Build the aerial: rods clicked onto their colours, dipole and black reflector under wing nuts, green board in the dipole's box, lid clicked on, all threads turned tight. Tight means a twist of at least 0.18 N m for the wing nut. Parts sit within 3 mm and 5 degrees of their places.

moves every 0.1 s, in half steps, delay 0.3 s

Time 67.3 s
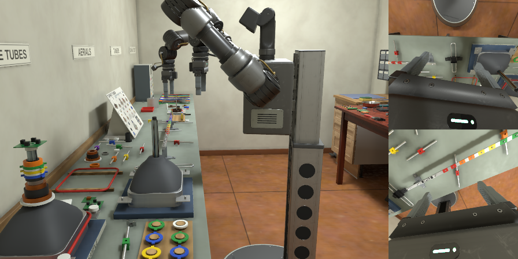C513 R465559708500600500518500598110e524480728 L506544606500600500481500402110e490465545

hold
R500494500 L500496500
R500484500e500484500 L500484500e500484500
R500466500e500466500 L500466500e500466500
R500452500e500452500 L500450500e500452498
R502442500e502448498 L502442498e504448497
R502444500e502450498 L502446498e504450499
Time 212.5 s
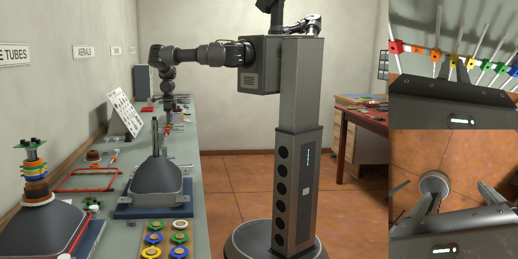C513 R624552808500600500575500566110e682466806 L461606743500600500499500600017e456509689

L500522498
L500528498
hold
L502524498
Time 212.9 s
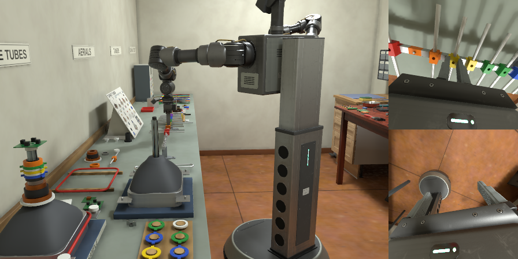C513 R624552808500600500575500566110e682466806 L461608743499600501499499600017e456510690

L502516498
L502506498
L502502498
L502498498
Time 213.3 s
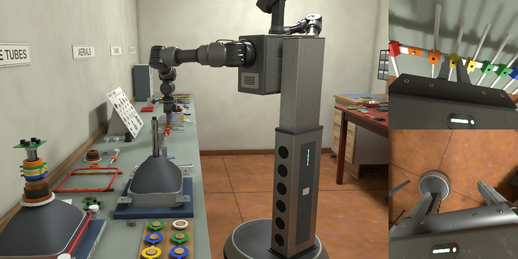C513 R624552808500600500575500566110e682466806 L461608743499600501498499600017e456510690

hold
hold
L502498500500500498510
L502498500500500498508
hold
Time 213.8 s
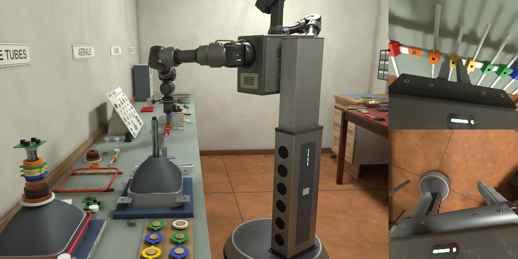C513 R624552808500600500575500566110e682466806 L461608743500600500499500600017e456510690

hold
L498486498
L499462496
L487446478500510500500
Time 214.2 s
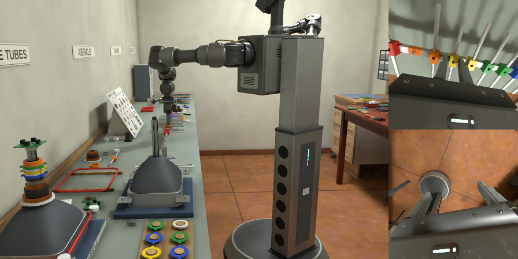C513 R624552808500600500575500566110e682466806 L461608743500600501499499600025e456510690

L469448445500526500500e481458443
L453464413498538500500e476460420
L447482400500542500500
L445494398500540500500
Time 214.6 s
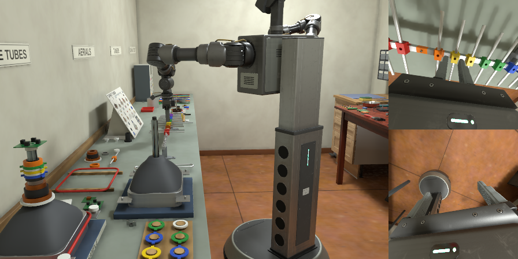C513 R624553809500600500575500566110e682466806 L459600741500600500503500600025e454506687

L443502398498540500500
L443500400498542500500
L445500400500542500500
L445500398500542500500
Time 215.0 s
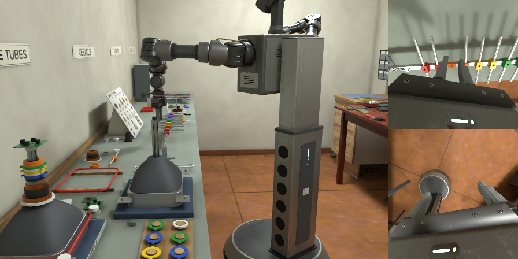C513 R624552808500600500575500566110e682465807 L448597721500600500531500595025e450500668

L443500398500542500500
L443500398498542500500
L443500398500542500500
L445500400500542502500
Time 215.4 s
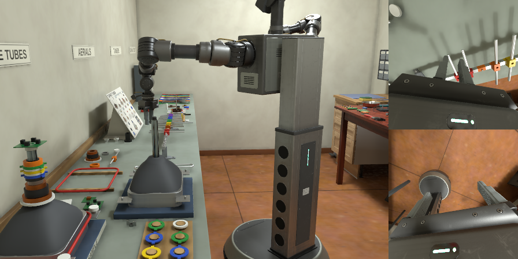C513 R624552808500600500575500566110e682465806 L437597700500600500558500582025e449500649

L443500396500542502500
L445498400500542500500
L443500396498542500500
L445502400498542500500
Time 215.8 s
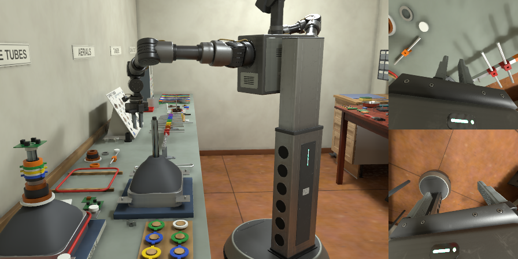C513 R624552808500600500575500566110e682465806 L425597680500600500579500562025e451502632

L445504400500542502500
L446514404500542502500
L448532408500542500500e501522492
Re500506498 L457550426498538500500e497526508
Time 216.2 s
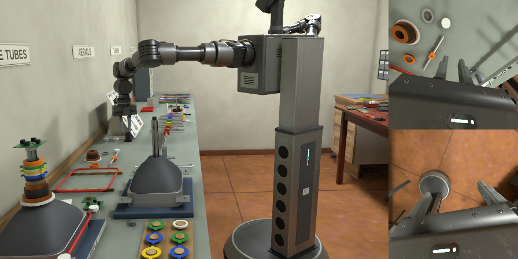C513 R624552808500600500575500566110e682465806 L413597659501600500593499536025e454504622

L474558456498530502500e496532514
L490550485500522502500
L499538494
L500522500500504500500
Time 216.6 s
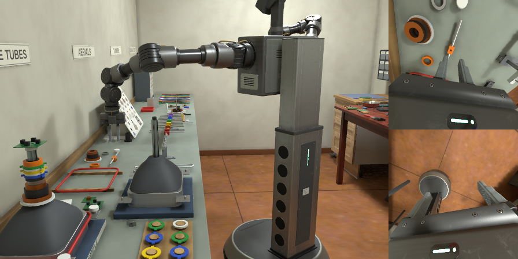C513 R624552808500600500575500566110e683466806 L404604642501600500600499510025e455508619

L502512500
hold
hold
hold
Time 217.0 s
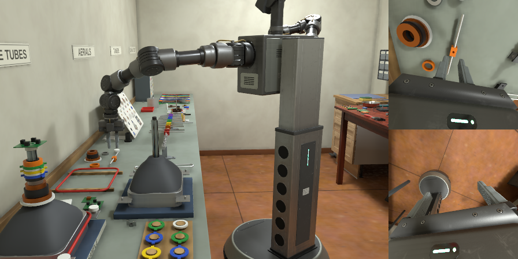C513 R624552808500600500575500566110e682466806 L403611641500600499600500502025e454511622

hold
hold
L500522502500502502500
L497544504
L497554504502502500500
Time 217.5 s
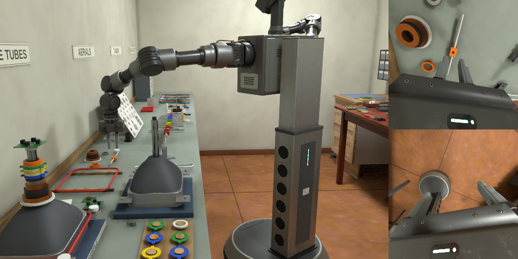C513 R624552808500600500575500566110e682466806 L403612641500600499600500502025e454512622

L497548504
L500536500
L502524500
L502512500
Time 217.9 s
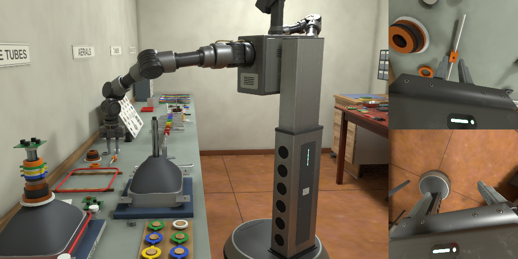C513 R624552808500600500575500566110e682466806 L403620641500600500600500501025e453515625

L500504500
hold
L500500500500500500475
hold
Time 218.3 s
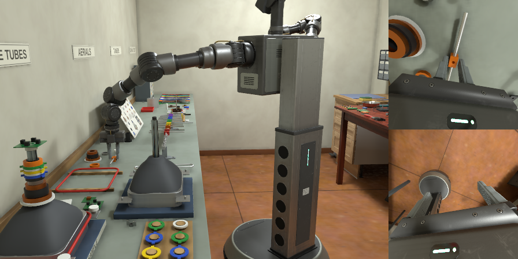C513 R624552808500600500575500566110e682466806 L403624642500600500600500501025e453518627

hold
hold
L500494500
L500474500
L500448500
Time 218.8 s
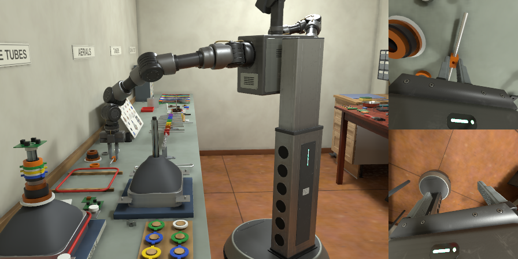C513 R624552808500600500575500566110e682466806 L403625642500600500600500501017e453518627

L504418503500494500500
L509400509500486500500
L517400522500474500500
L526412536498466500500
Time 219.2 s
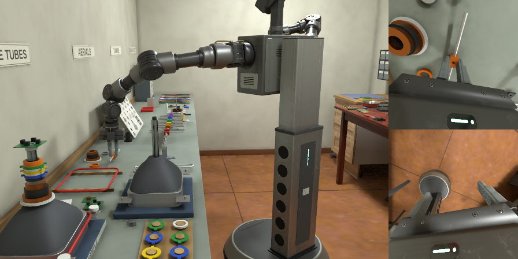C513 R624552808500600500575500566110e682466806 L403620642500600500600500501017e453515625

L537432553498460498500
L548452567500458498500
L555476576500458498500
L558490580500460500500
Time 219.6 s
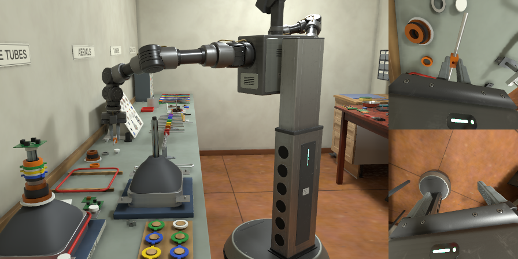C513 R624552808500600500575500566110e682466806 L406600645499600500599501517017e456509617

L560498583500460500500
L560500581500458500500e488492531
L558500580500458498500e487490539
L558500582502458498500e484494542
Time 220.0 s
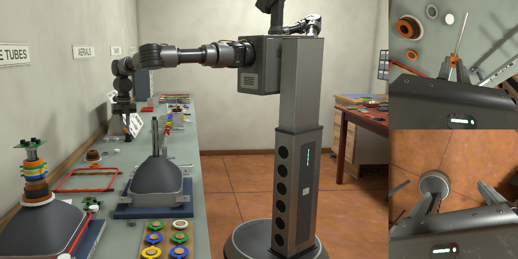C513 R624552808500600500575500566110e682466806 L416594660499600500590501544017e455507617

L558500580500460500500e484498548
L558500578500460500500e485494552
L558500578500460500500
L558498580500458498500
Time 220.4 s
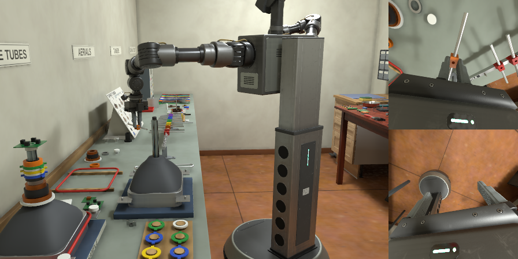C513 R624553808500600500575500566110e682466807 L428594676499600500573501568017e453506625

L558500580500458498500e488486573
L558500582502458500500e492486578
L558500582502460500500e494490578
L558502578500460500500
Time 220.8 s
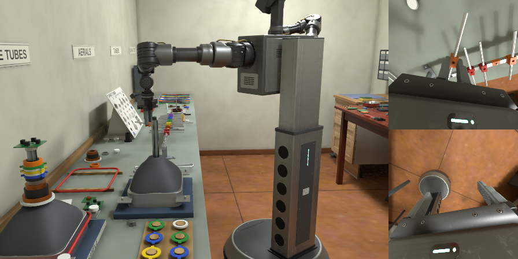C513 R624552808500600500575500566110e682466806 L440594692499600499551501586017e450505637

L558506578500458500500
L555516574500460500500
L541528556500466498500
L526534536500474498500
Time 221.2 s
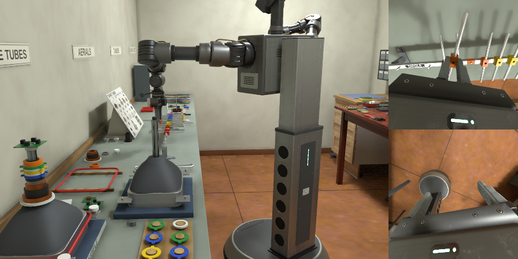C513 R624552808500600500575500566110e682466807 L452594709500600499525501597017e448503653

L512532516502486500500
L503526504
L498516498500498500500
hold
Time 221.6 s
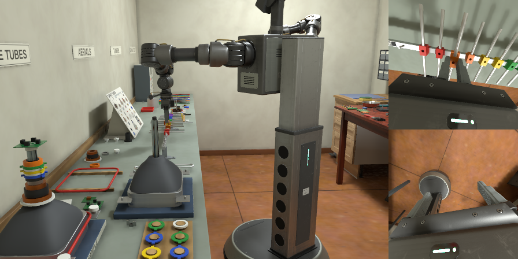C513 R624553809500600500575500566110e682466807 L461599721500600499501501600017e449507667

L500502500500500500500
hold
hold
hold
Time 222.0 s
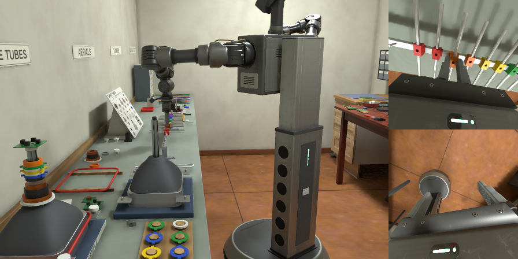C513 R624552808500600500575500566110e682466807 L461603721500600499498501600017e449509668

hold
L500504500
L500510500
L500516500
L500520500
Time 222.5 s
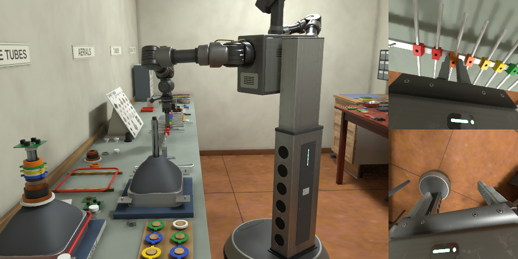C513 R624552808500600500575500566110e682466807 L461603721500600500499500600017e449509668

L500520500
L500518500
L500516500
L500514500
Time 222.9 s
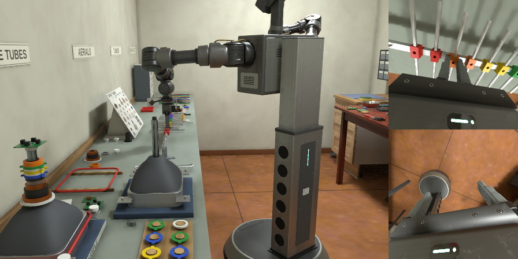C513 R624552808500600500575500566110e682466807 L461606721500600499499501600017e450511668

L500520500
L500526500
hold
L500522498
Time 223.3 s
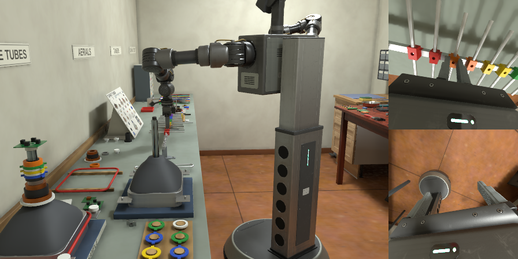C513 R624552808500600500575500566110e682466807 L461608721500600500498500600017e450512669

L500514498
L500506498
L500500498
L500498500
hold
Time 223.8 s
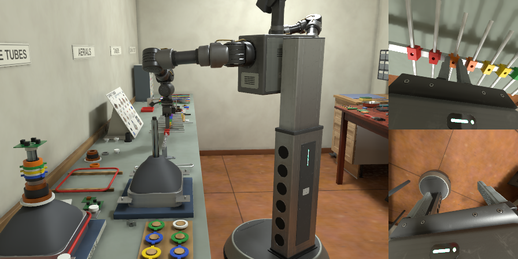C513 R624553808500600500575500566110e682466807 L461608721500600500498500600017e450512669

hold
hold
L500498500500500500510
L500498500500500500508
hold
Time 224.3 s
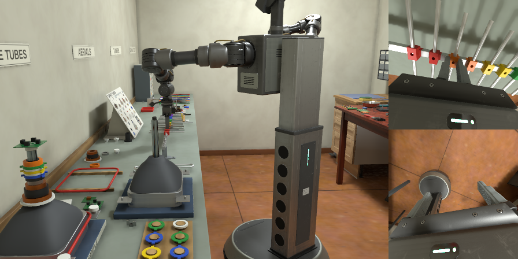C513 R624552808500600500575500566110e682466806 L461608721500600500498500600017e450512668

hold
L500494498e499490504
L500474498
L501452490
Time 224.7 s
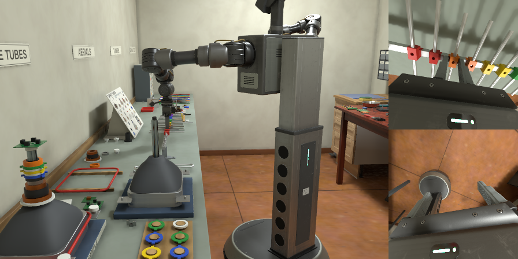C513 R624552808500600500575500566110e682466807 L461608721500600500498500600025e450512668

L504446456
L505454416500500500533
L505474390500498500500
L504490379
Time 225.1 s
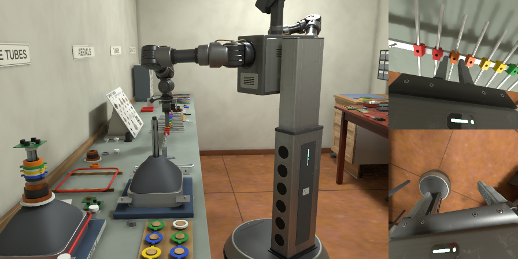C513 R624553808500600500575500566110e682466806 L461603721500600500498500600025e449509667

L504500379
L504500379498498500500
L493500384
L481500386500498500500
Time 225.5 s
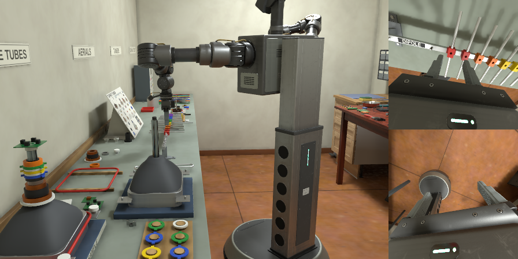C513 R624552808500600500575500566110e682466806 L462597698499600500498500600055e449506647

L475500384500498498500
L477500382
L485500381500498500500
L493500382
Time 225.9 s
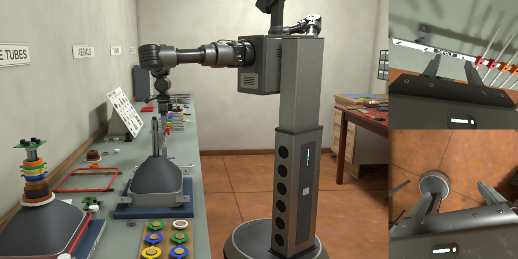C513 R624553808500600500575500566110e682466806 L460597675499600500496500600058e454508621

L503500383500498500500
L510500382498496500500e579486408
Re500498500 L517500383e581462418
L525500384e584454426
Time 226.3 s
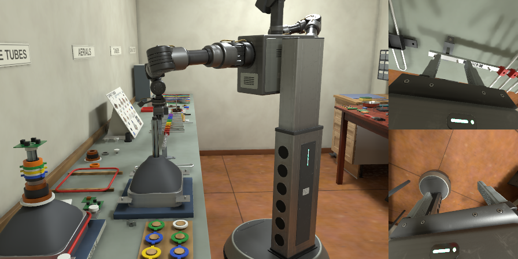C513 R624552808500600500575500566110e682466806 L457597650500600501495499600058e467509597

L533500385500498500500e594462428
L537504390e597476434
L528522393500498500500
L515542403
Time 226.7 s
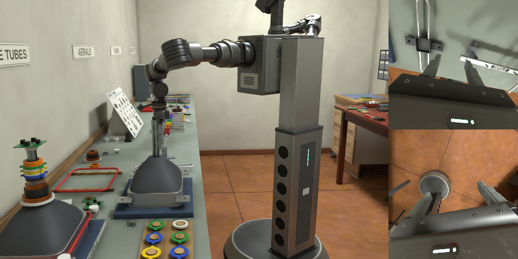C513 R624553808500600500575500566110e682466806 L461597626500600500494500600058e484504579

L503556432500498500500
L501560464
L500548488e494522501
L501530496e494520503
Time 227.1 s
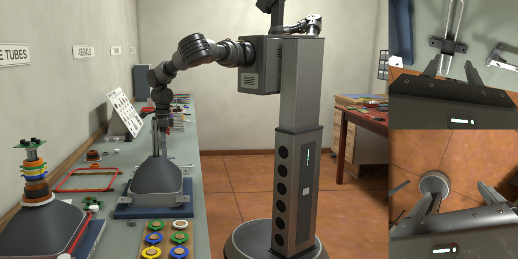C513 R624552808500600500575500566110e682466806 L466602606500600500492500600058e500501569

L500514500e496514501
L500508500
hold
hold
